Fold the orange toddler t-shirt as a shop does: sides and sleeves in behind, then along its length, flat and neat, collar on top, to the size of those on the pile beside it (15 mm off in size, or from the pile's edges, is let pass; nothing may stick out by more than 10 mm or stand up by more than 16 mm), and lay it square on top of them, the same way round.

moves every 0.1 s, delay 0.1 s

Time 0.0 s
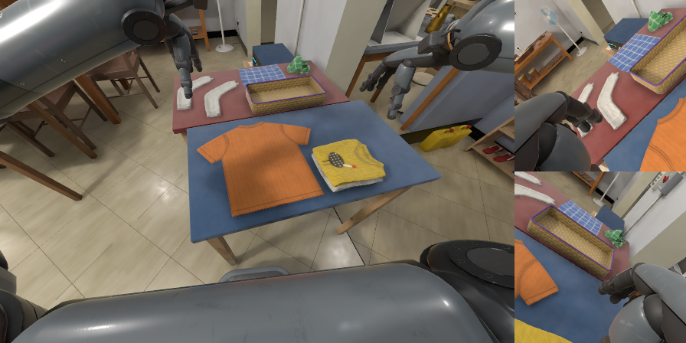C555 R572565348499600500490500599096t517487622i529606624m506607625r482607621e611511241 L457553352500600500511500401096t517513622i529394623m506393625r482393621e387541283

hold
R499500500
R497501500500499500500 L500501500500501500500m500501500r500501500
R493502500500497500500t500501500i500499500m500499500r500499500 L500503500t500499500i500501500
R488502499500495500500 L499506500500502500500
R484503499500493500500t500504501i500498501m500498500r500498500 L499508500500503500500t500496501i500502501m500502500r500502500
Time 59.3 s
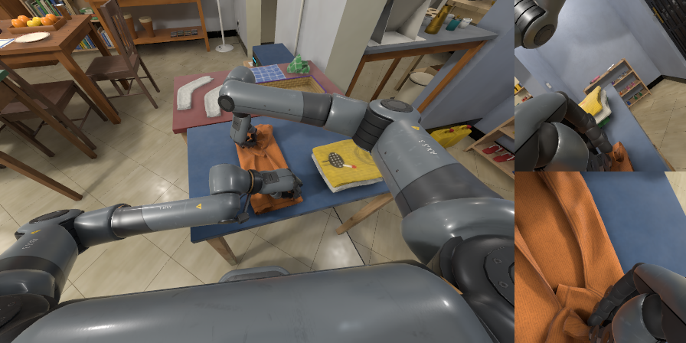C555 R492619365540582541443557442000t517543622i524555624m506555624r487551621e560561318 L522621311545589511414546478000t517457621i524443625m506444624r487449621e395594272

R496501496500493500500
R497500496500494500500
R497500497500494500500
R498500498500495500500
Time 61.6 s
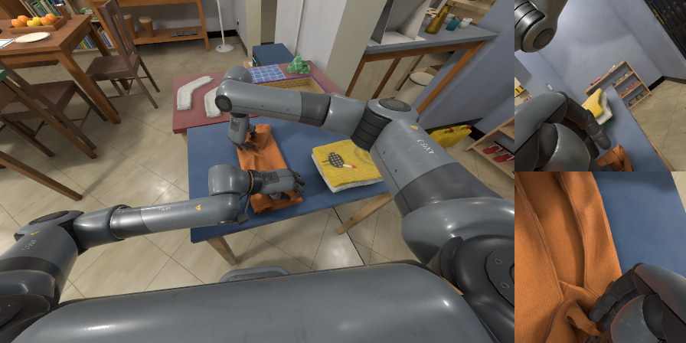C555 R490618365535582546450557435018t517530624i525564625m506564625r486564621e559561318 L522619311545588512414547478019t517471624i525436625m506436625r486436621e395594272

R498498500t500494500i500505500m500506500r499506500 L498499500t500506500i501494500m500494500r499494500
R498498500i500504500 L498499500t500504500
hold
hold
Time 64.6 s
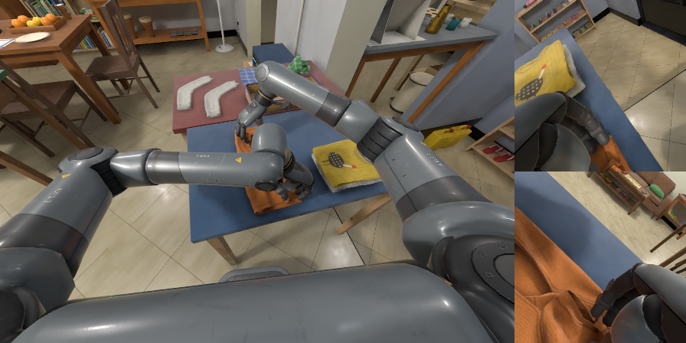C555 R491619371505600501407505464024t517528623i525567624m506568624r486566621e566569315 L522620310489599488404486475031t517477624i526429625m506429625r485429621e415575298

Rt501515496i499492498m500496499r500498500 L490500498e490496497
Rt501510497i500494499m500496499r500498500 L490500497
Rt498489504i500505502m500501501r500499500 L490500497
R500500500t499488504r500498500 L490500497
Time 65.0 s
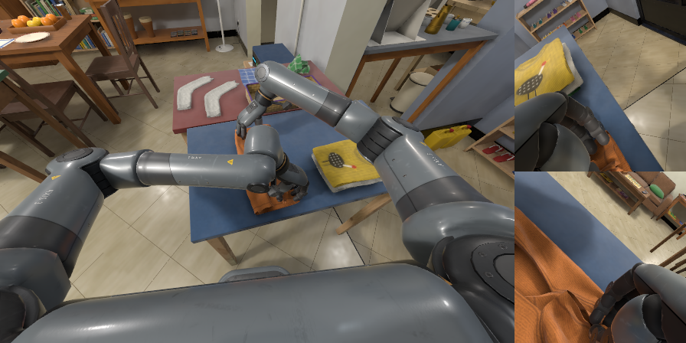C555 R491619371505600502407505464002t518543619i525559622m506564623r486563621e566569315 L518620309489599488404486475031t517477624i526429625m506429625r485429621e411574297

Rt500498502i500500501m500500501r500497500 L490500497
Rt501512496i499493498m500497499 L491500497
Rt500499501i500500501m500500501 L491500497
Rt499498502i500499501m500497501r500495500 L490500497
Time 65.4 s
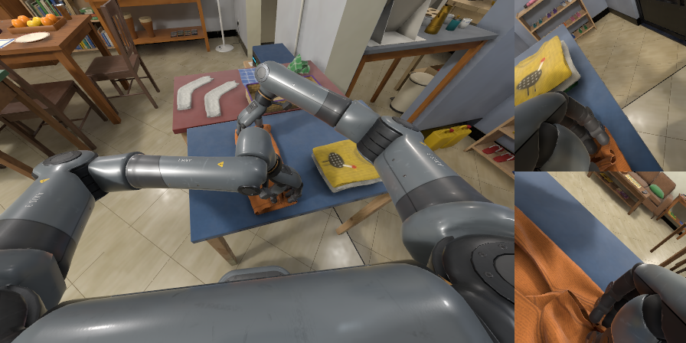C555 R491619371505600502407505463007t518539622i525560623m506564624r486560621e566569315 L514620308489599488404486475031t517477624i526429625m506429624r485429621e407574295

Ri500499501 L490500497
Rt500501501i500496500m500495500r500495500 L491500497
Rt500504500i500496500m500495500r500495500 L493501498
Rt500505500i500496500m500495500r500495500 L496500499
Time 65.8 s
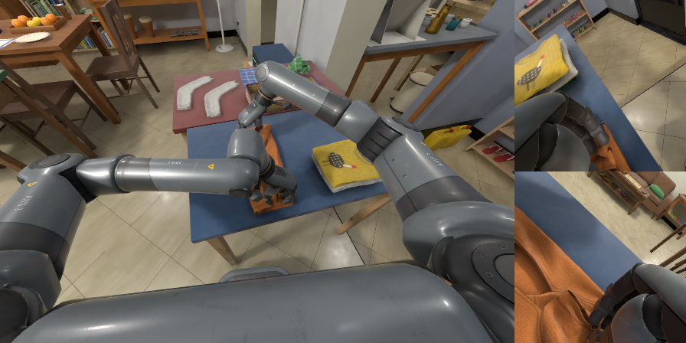C555 R491619371505600502407505463006t517537624i524558624m506561625r487555621e566569315 L510620307489599488404486475031t517477624i526429625m506429624r485429621e403574293

Ri500495500m500495500r500495500 L498500499
Rt500505500i500495500m500495500r500495500
Rt500506500i499494500m500494500 L499500500
Ri499493498m500494499 L499500500
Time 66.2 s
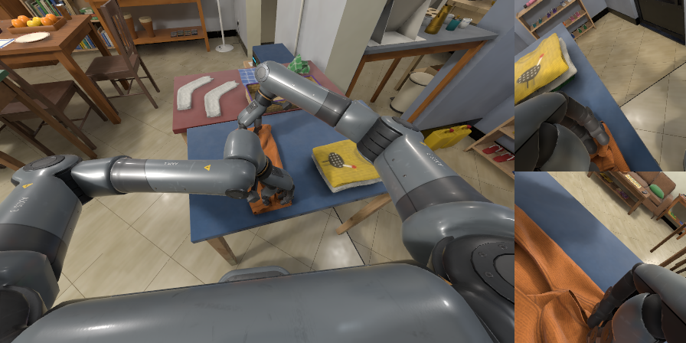C555 R491619371505600502407505463000t517539625i524555626m506555625r487548621e566569315 L509620306489599488404486475031t517477624i526429625m506429624r485429621e402573292

Rt500503499i499493498m500493499
Rt501513496i499492498m500496498
Rt502520493i499491497m500494497
Rt503527490i499488495m500493495
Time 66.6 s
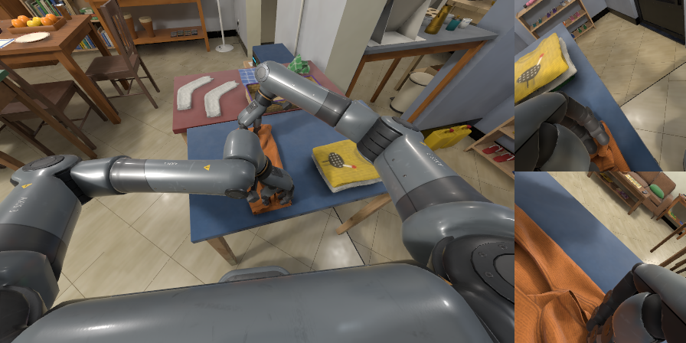C555 R491619371505600502407505463000t516539625i524550625m506552626r487547621e566569315 L509620306489599488404486475031t517477624i526429625m506429624r485429621e402573292

Rm500491495
hold
L501500500
R499500499501499498500 L502500500
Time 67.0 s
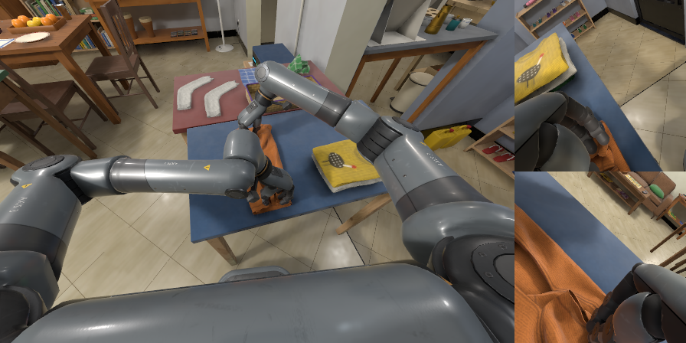C555 R491619371505600502407505463000t516542625i524549625m506554626r487547621e566569315 L509620307489599488404486475031t517477624i526429625m506429624r485429621e402573292

R497499499502497497500 L504500501
R495499498502496496500 L505500501
R495499498502496495500 L506500501
R495499498502495495500 L506500502
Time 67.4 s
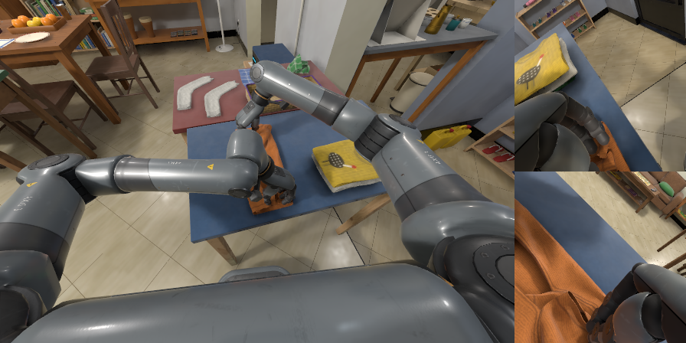C555 R490619371510599504409511460000t516542625i524549625m506554626r487547621e564568316 L510620307489599488404486475031t517477624i526429625m506429624r485429621e403574293

R496499498503495495500 L506500502
R496499498503495495500 L506500502
R495499497503495495500 L507500501
R495499498503496495500 L506500501
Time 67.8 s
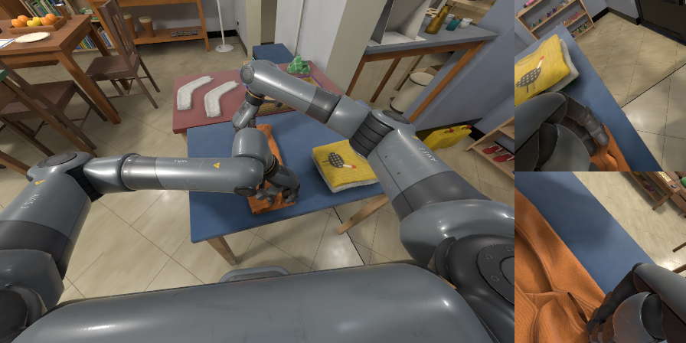C555 R488618370517598510414519454000t516542625i524549625m506554626r487547621e561566317 L513620308489599488404486475031t517477624i526429625m506429624r485429621e406574294

R495499498502496495500 L506500502
R496499498502496496500 L505500502
R497499499501497497500 L504500501
R499500499501498498500
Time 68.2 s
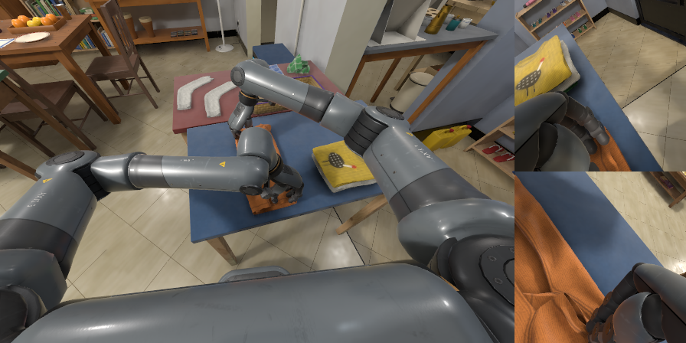C555 R486618370522596514418526449000t516542625i524549625m506554626r487547621e557565318 L515620309489599488404486475031t517477624i526429625m506429624r485429621e408574295

hold
hold
R500500500 L500499500500501500500
R499500500e500496501 L501499500
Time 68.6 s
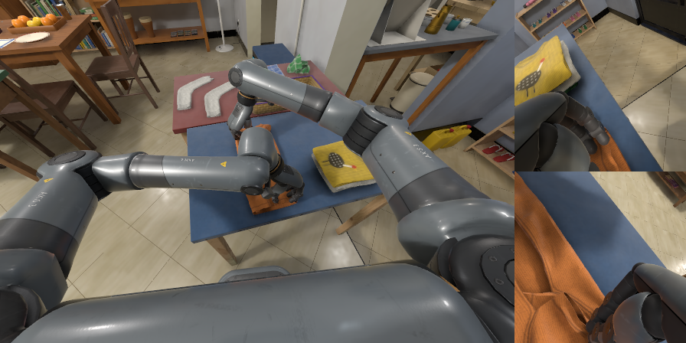C555 R486618370523596515419528448000t516542625i524549625m506554626r487547621e556564318 L516620309489599488404486475031t517477624i526429625m506429624r485429621e409574296

R498500499501499499500 L502500501
R498500498502497498500 L503500501
R497500497502496497500 L505500501
R496501496503495496500 L506500500
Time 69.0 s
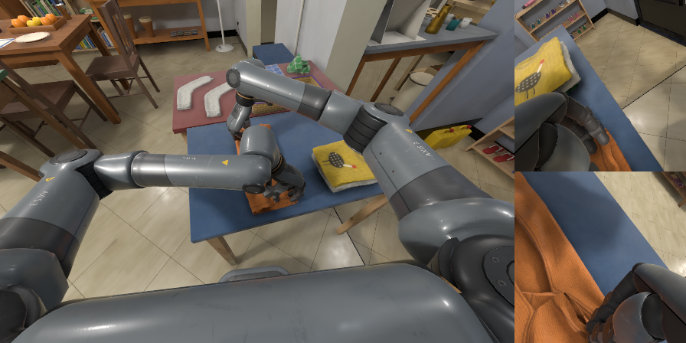C555 R486618369525595517421530447000t516542625i524549625m506554626r487547621e556563318 L517620309489599488404486476031t517477624i526429625m506429624r485429621e410574296

R495501496503495496500 L505500501
R496501496503495496500 L505500501
R496501496503495496500 L506500501
R496501496503495496500 L506500501
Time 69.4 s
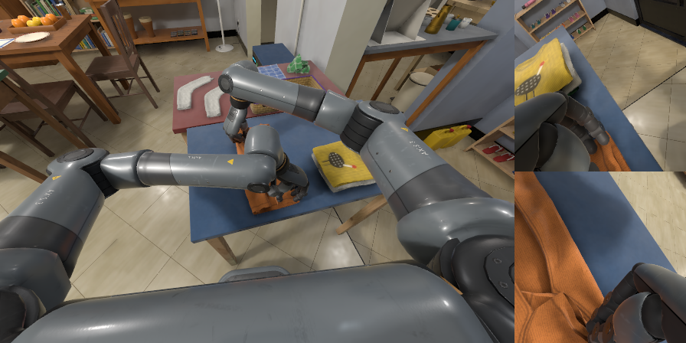C555 R484619368529593524427537442000t515542625i524549625m506554626r487547621e554562319 L519620309489599488404486476031t517477624i526429625m506429624r485429621e412574297

R496501496503495496500 L506499501
R496501496503495496500 L506499501
R496501497503495496500 L505500501
R497501498502497497500 L503500501
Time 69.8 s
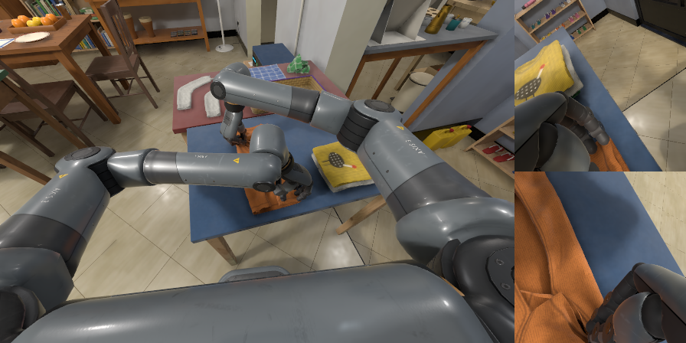C555 R482619366533590530434544439000t515542625i524549625m506554626r487547621e552562319 L522620310489599488404486476031t517477624i526429625m506429624r485429621e415575298

R498500498501498499500 L502500501
hold
hold
hold
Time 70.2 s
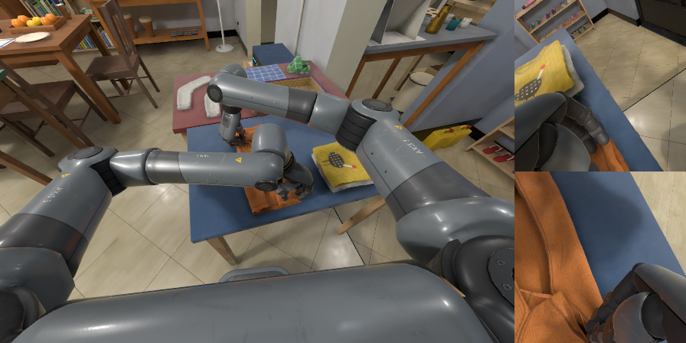C555 R482619366533589532437546438000t515542625i524549625m506554626r487547621e551561319 L523620310489599488404486476031t517477624i526429625m506429624r485429621e416575299

hold
R500501500501500499500
R500502500 L500499500r500501500
R499502499 L500497500
Rm500491496 L500496500t500499500i500501500m500501500
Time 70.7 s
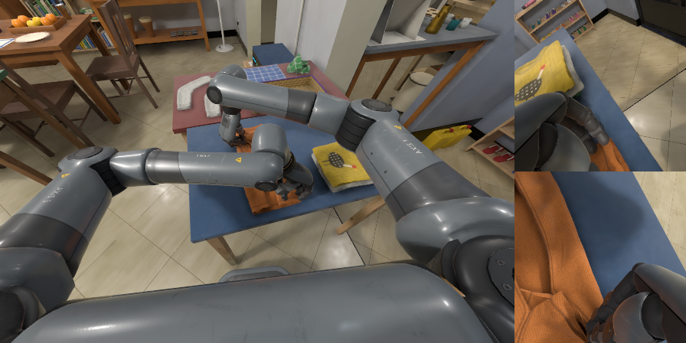C555 R482620366534588533437547438000t515542625i524549625m506554626r487547621e551561319 L523620310489599488404486476031t517477624i526429625m506429624r485429621e416575299

R500499500t503516494i500494498m500495497r500504500 L500496499
R500497502t502508497i500498499m500495498 L500496499i500501500m500499500r500501500
R501495503t501495499i501509501m500503499r499511501 L500495500m500501500
R501495503t501500499i500505501m500498499r500503500 L500495500t500499500m500501500
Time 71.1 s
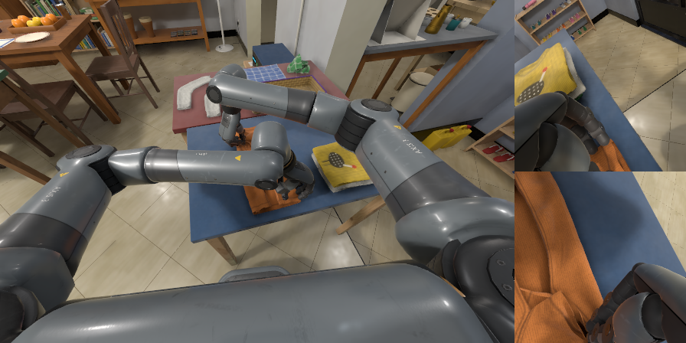C555 R482619366534588533437547438000t516540624i524550625m506554625r487552621e550561319 L523618310489599488404486476030t517476624i526430625m506429624r485431621e416574299

R501495502t501496499i501508500m500504499r499506500 L500496500
R500496501t501500500i500504500m500500499r500499499 L500496500
R499497500t501495500i501507499m500505500r500505500 L500496500i500501500
R499497500t500490500i501511500m500510500r499509500 L500496500
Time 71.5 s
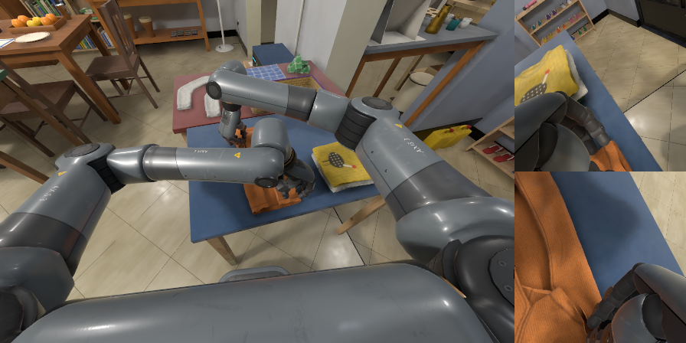C555 R482617367534588533437547438002t517538624i524555625m506556624r487556621e550560319 L523616310489599488404486476028t517475624i526430625m506431624r485431621e416573299

R499495500t500488500i501512500m500512500 L500497500
R500494500i501509500r499509500 L500498500
R500496500t500495500
hold
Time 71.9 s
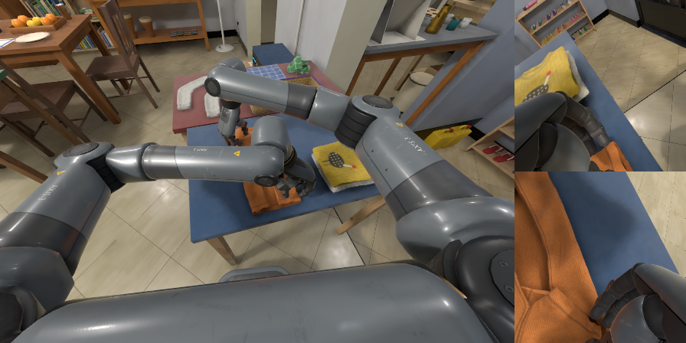C555 R482615367534588533437547438025t517526624i525568625m506568624r486567621e550560319 L523615310489599488404486476028t517475624i525431625m506431624r485431621e416572300

hold
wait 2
R500496499e500495500 L500496500e500494501
R500490500e500489500 L500490500e500488501
R500484500e500483500 L501484500e500483500
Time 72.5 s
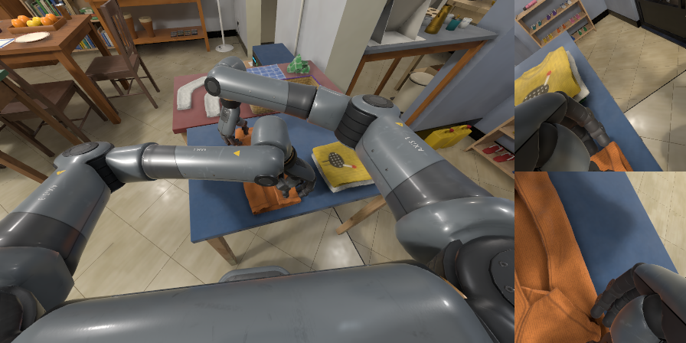C555 R481615367534588533437547438027t517525624i525569625m506568624r485569621e550558319 L523615310489599488404486476028t517475624i525431625m506431624r485431621e416571300

R500479499e500479500 L500479499e500479500
R500474499e500477500 L500474500e500476501
R500473500e500477500 L500473500e500477501
R500476500e499478500 L500477500e500478500
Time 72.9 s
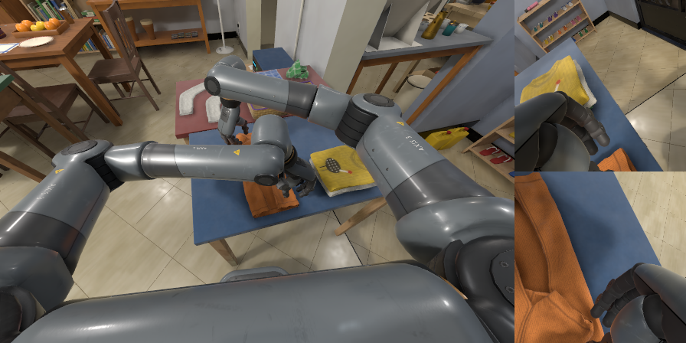C555 R481614367534588533437547438027t517525624i525569625m506568624r485569621e550559319 L523614310489599488404486476028t517475624i525431625m506431624r485431621e416571300

R500479500e499479500 L500480500e500479500
R500480500e500479500 L500480500e500479500
R500480500e500479500 L500480500e500480500
R500480500e500480500 L500480500e500480500
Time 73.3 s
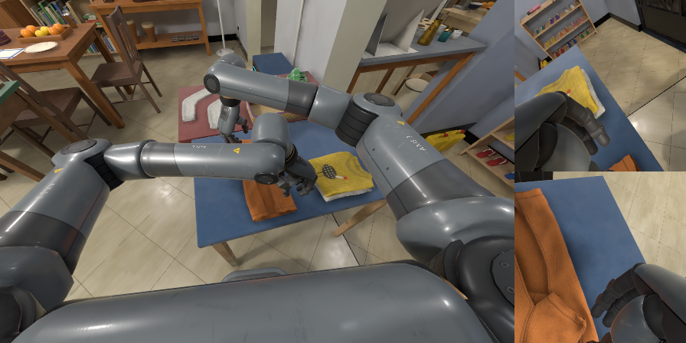C555 R481613367534588533437547438027t517525624i525569625m506568624r485569621e550558319 L523613310489599488404486476028t517475624i525431625m506431624r485431621e416571300

R500479500e500480500 L500479500e500480500
R500480500e500480500 L500480500e500480500
R500481500e500480500 L500481499e500480500
R500481500e500481500 L500481500e500480500
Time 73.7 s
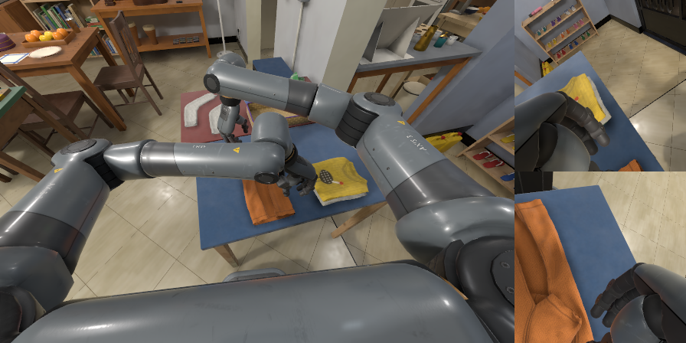C555 R481613367534588533437547438027t517525624i525569625m506568624r485569621e550558319 L523613310489599488404486476028t517475624i525431625m506431624r485431621e416571300

R500481500e500481500 L500481500e500481500
R500484500e500482500 L500484500e500482499
R500489500e500486500 L500489500e500486499
hold
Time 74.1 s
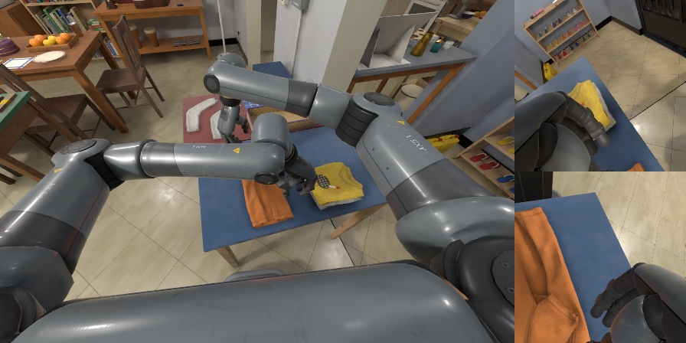C555 R481614367534588533437547438027t517525624i525569625m506568624r485569621e550559319 L523614310489599488404486476028t517475624i525431625m506431624r485431621e416571300

hold
R500500500
hold
L500499499
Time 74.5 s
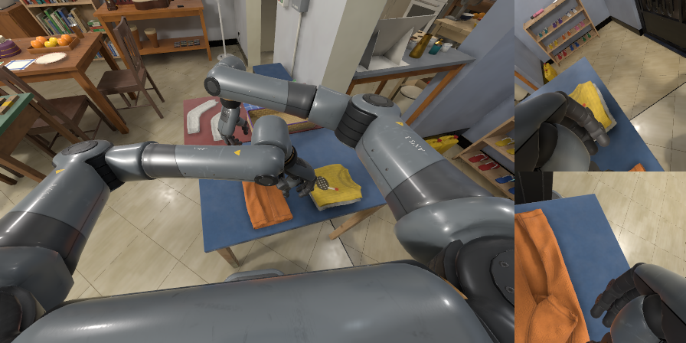C555 R481615367534588533437547438027t517525624i525569625m506568624r485569621e550559319 L523615310489599488404486476028t517475624i525431625m506431624r485431621e416572300

hold
R502500499500501500500 L499500500
R504501499500502501500 L497501500500498500500t500499500
R507502499499504501500 L494503499500497499500m500501500
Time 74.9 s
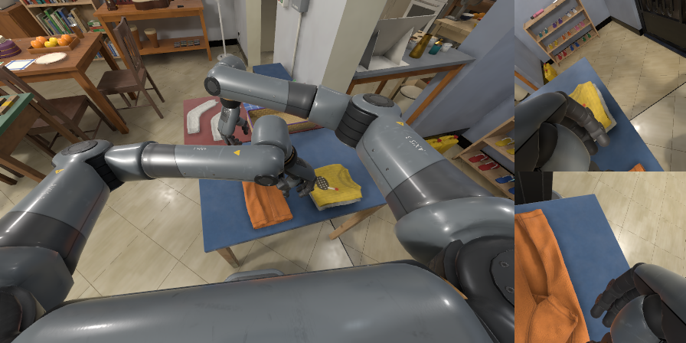C555 R482615367534588533437547439027t517525624i525569625m506568624r485569621e550559319 L523615310489599488404486476028t517475624i525431625m506431624r485431621e416572300

R510502497499505501500 L492504498501496499500
R514503496499507502500 L490505498501494499500
R518504495498509503500t500501500i500499500r500499500 L487507498500492499500t500499500r500501500
R521506494497511504500 L485509498500490499500t499500500i500501500
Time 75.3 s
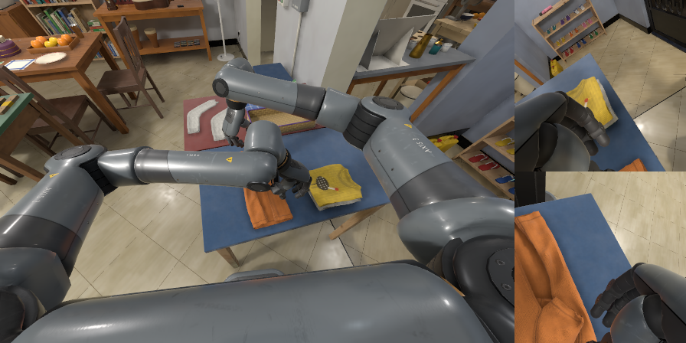C555 R486616366535589529431545443027t517525624i525569625m506568624r485569621e556560319 L519616310491599488406488469027t517475624i525431625m506432624r485431621e412573297

R523507493498513505500m500499500 L483510498501489498500t500499500i500501500r500501500
R526508492497515505500 L481511497502488498500m500501500
R528509490497516505500t500501500i500499500m500501500 L480512496502486498500m500499500r500501500
R528510488497516505500m500499500e537505485 L480513496501485498500i500501500m500501500
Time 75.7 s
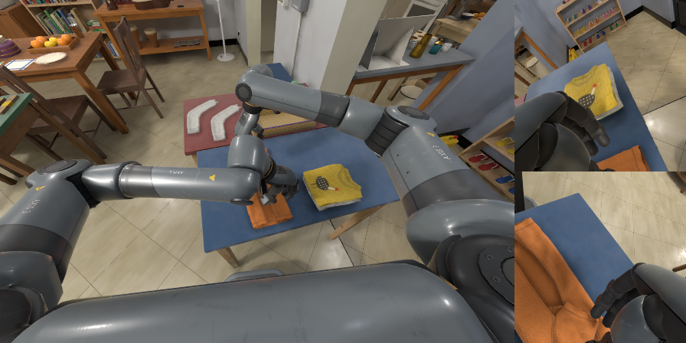C555 R497620362533593517417537459025t517526624i525568625m506568624r486568621e573565314 L511621309496599489413491451025t517474624i525432625m506432624r486432621e401579288

R527510487497517505500m500500501r500499500e536503483 L481513497501485497500i500501500m500500501r500501500
R525510486496518506500m500498500 L483512496501485497500t500495499i500502500m500501500
R523511485496518506500m500499500r500499500 L485513496501485498500t500499500i500501500m500502500r500501500
R520511484496517506500t500501500i500499500 L487513497502485498500
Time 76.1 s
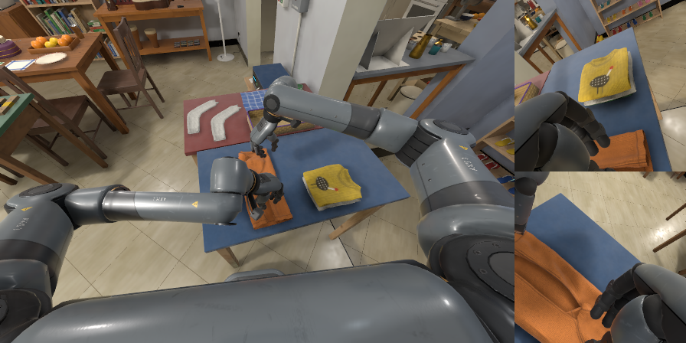C555 R507624356529596506407529477024t517527624i525567625m506567625r486567621e585567308 L504627307502599490424495435024t517473624i525433625m506432625r486433621e395584281

R517512483497517505500 L490513497502485498500t500501500m500501500
R515512482498517505500 L492514496501485498500
R512511481499517506500 L494513497501486498500
R511512478500517506500 L495513497502488499500
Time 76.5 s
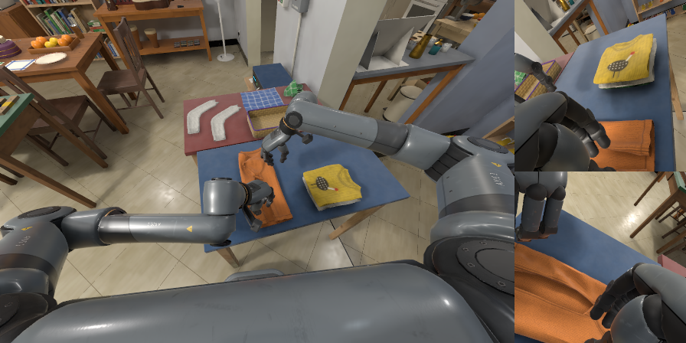C555 R515629349521598496402521501023t517528624i525566625m506567625r486567621e597569299 L499633306508599493441499419022t517472623i525434625m506434625r486433621e392591272

R511512476501517506500 L497513496502489499500
R511512474501517505500 L498512495502489499500
R510512473501517505500 L498512495502489500500
R509513472501517506500 L497513495502489500500e505512490
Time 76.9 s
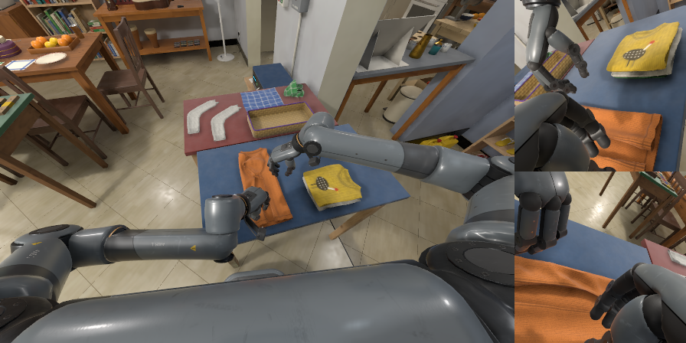C555 R520635337510599492405512530022t517528624i525566625m506567625r486567621e611568283 L498639304511599498458503409022t517472623i525434625m506434625r486434621e394599264

R509514472501517506500 L498513496502489499500
R509513473502516505500 L499512496502489499500
R508514473502517505500 L499512496501489499500
R506514475501517506500 L500512496501490500500
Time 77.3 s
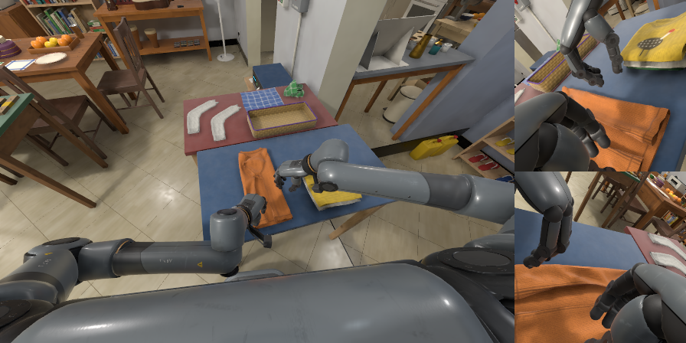C555 R523640325500600493415503553022t517528624i525566625m506567625r486567621e618568268 L497644303512599503474506404022t517472623i525434625m506434625r486434621e397604259

R505515476501516506500 L500513497502491500500
R504515479502515505500 L501512498502494500500
R502515482502513503500e501519470 L500511499501496500500
R500515485502511502500e498521473 L500510499500497500500
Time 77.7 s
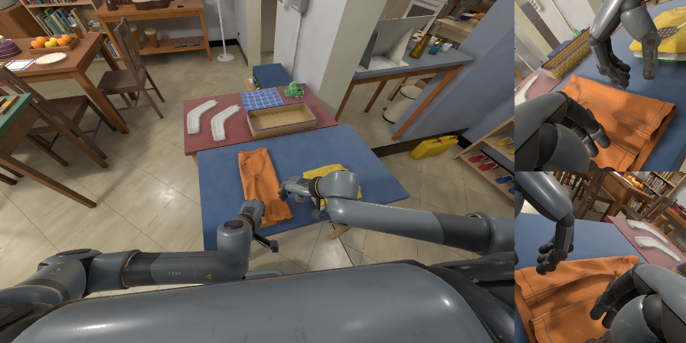C555 R525646316491599495428497570022t517528624i525566625m506567625r486567621e620572257 L497649302511599506485508402022t517472623i525434625m506434625r486434621e399608256

R498514488502509502500 L501509499500498500500
R497513490502507501500 L501508499500498500500
R496511492501505501500 L501506499501498500500
R497509493501504501500 L500505500
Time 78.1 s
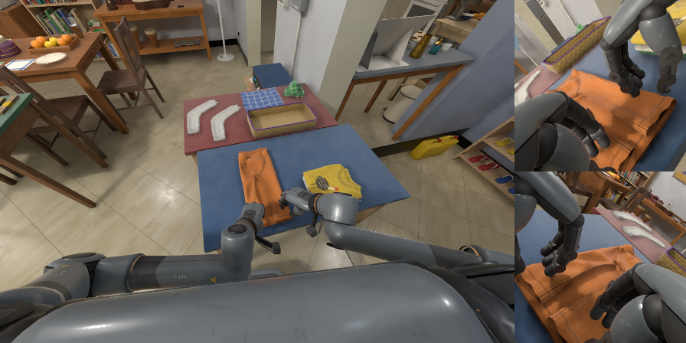C555 R524652310488599499439493579022t517528624i525566625m506567625r486567621e618581246 L497653301511599507488508401022t517472623i525434625m506434625r486434621e401609254

R498507495501504500500 L500504501500499500500e501499502
R498504497 L500502500
R498502498500501500500 L501501500
R499501499
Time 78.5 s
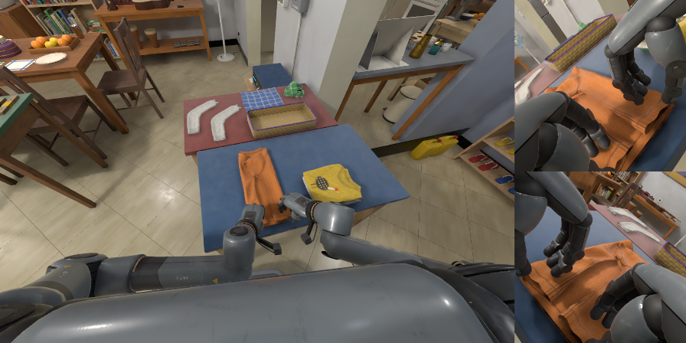C555 R523655308487599501443492582022t517528624i525566625m506567625r486567621e616587241 L497655301511599508490509401022t517472623i525434625m506434625r486434621e401610254

L500500500
hold
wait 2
R500502501 L500501501
R499503501 L500503501
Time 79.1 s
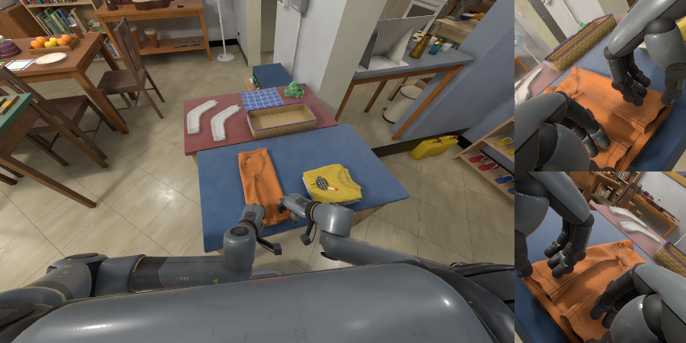C555 R523655308487599501444492582022t517528624i525566625m506567625r486567621e616587241 L497655301511599507490509401022t517472623i525434625m506434625r486434621e401610254

R499503501 L501503502
R499503501 L501503501
R498503501 L501502502
R498503501 L500503501
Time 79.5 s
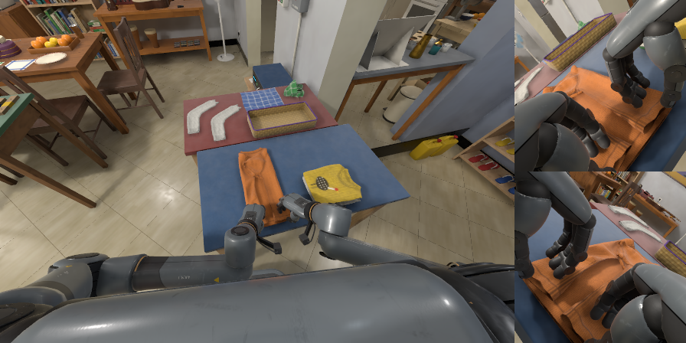C555 R522657308487599501444492582022t517528624i525566625m506567625r486567621e615588241 L498657302511599507490509401022t517472623i525434625m506434625r486434621e402610254

R499503501 L500503501
R500503500 L500503500
R500503500 L500503500
R499503500 L500503500
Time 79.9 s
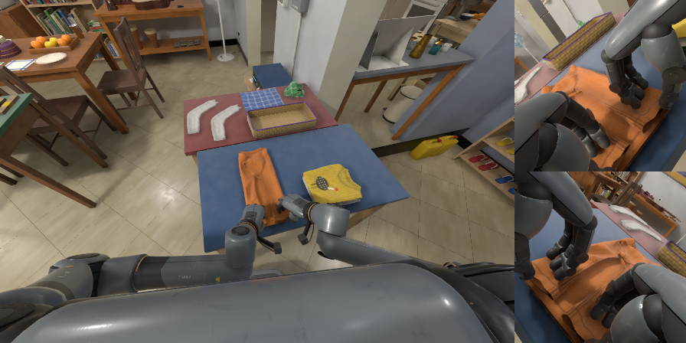C555 R522658309487599501444492582022t517528624i525566625m506567625r486567621e614589241 L498658302511599507490509401022t517472623i525434625m506434625r486434621e402610254

R499503500 L501503500
R500503500 L501503500
R500503500 L500503500
R499503500 L500503500
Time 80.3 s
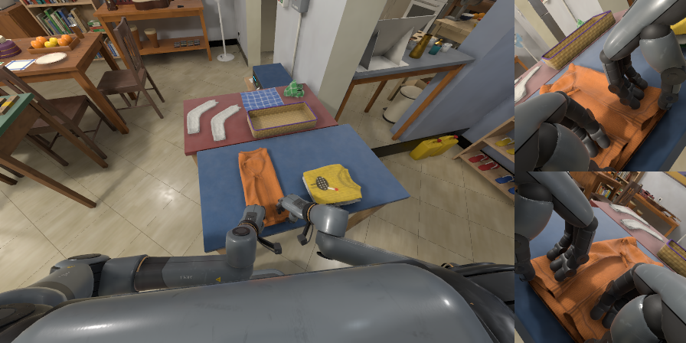C555 R522659309487599501444491582022t517528624i525566625m506567625r486567621e614590241 L498659302511599507490509401022t517472623i525434625m506434625r486434621e402611254

R499503500 L500503501
R500503500 L501503501
L501503501
R500503500t500499500m500499500 L500503500
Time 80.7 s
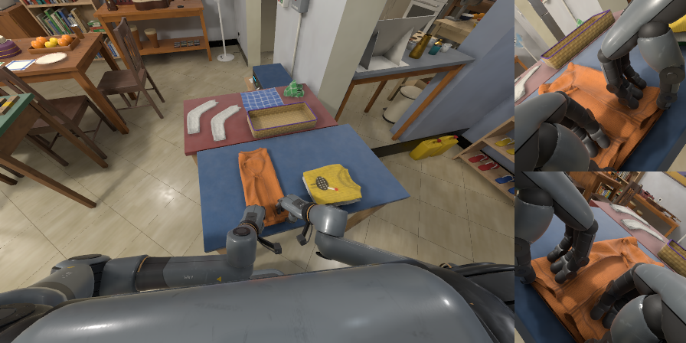C555 R521660309487599501444491582022t517528624i525566625m506567625r486567621e613591241 L498661303511599508490509401022t517472623i525434625m506434624r486434621e403611254

hold
L500503500
hold
Rr500497500 Lt500499500i500502500m500501500r500502500
R500504501t501507498i500495499m500498499r501493500 L500502501t500494499i500504499r501506500
R500503501t502515496i499492498m500496499 L500502502t501487497i499507498m500503499
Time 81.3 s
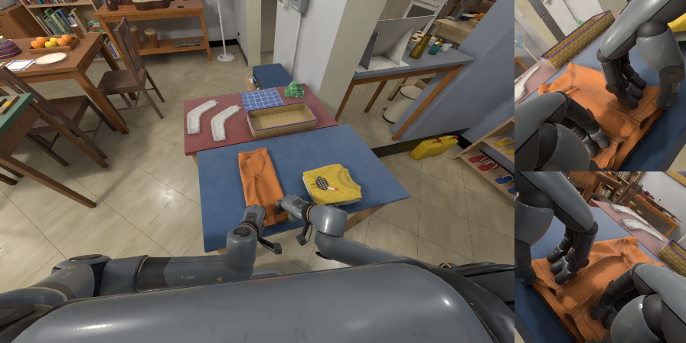C555 R521660309487599502444491582022t516528623i525566625m506566624r486565621e613591241 L498661303511599508490509401020t517471623i525435625m506435624r486435621e403611254

R499503502t502519494i499490497m500495498r500496500 L500503502t502482495i499510497m500505499
R499502502t501514496m500496499 L501502502r500502500
R499502501i500495498m500497499r500498500 L500502502t501491497i500506499m500504500r500502500
R499502501i500495499m500497500 L500502502m500503500r500502500
